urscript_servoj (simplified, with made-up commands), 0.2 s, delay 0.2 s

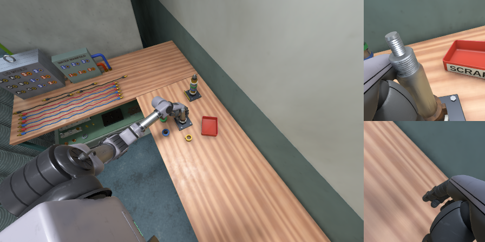R joints -44 44 119 11 -36 35, 291 -413 102, 0 0 -100, 100 0 0, 96, tips 15 -12 123, 26 105 124, 5 106 125, -16 106 122, -40 102 103. L joints 5 26 85 47 -53 -3, 512 380 79, 2 -33 -94, -100 0 -2, 54, tips 15 -12 124, 24 -81 125, 5 -82 126, -11 -40 66, -27 -38 59. Torso joints 635. Base. Head 48 62. Camera 203 47 879, 31 34 -89, 74 -67 0
right: servoj([-0.7660, 0.7736, 2.0773, 0.1902, -0.6294, 0.6130])
right: rq_move(0)
right: set_thumb([0.015, -0.012, 0.123])
right: set_index([0.026, 0.105, 0.124])
right: set_middle([0.005, 0.106, 0.125])
right: set_ring([-0.016, 0.106, 0.122])
right: set_little([-0.040, 0.102, 0.103])
left: servoj([0.0881, 0.4561, 1.4828, 0.8195, -0.9238, -0.0463])
left: rq_move(111)
left: set_thumb([0.015, -0.012, 0.124])
left: set_index([0.024, -0.081, 0.125])
left: set_middle([0.005, -0.082, 0.126])
left: set_ring([-0.011, -0.040, 0.066])
left: set_little([-0.027, -0.038, 0.059])
set_torso([0.635])
set_base([0.000, 0.000, 0.0000])
set_head([0.8342, 1.0868])

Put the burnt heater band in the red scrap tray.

left: servoj([0.0919, 0.4545, 1.4726, 0.8217, -0.9204, -0.0536])
left: rq_move(139)
left: set_thumb([0.015, -0.017, 0.124])
left: set_index([0.023, -0.075, 0.125])
left: set_middle([0.005, -0.076, 0.126])
set_head([0.8316, 1.0869])
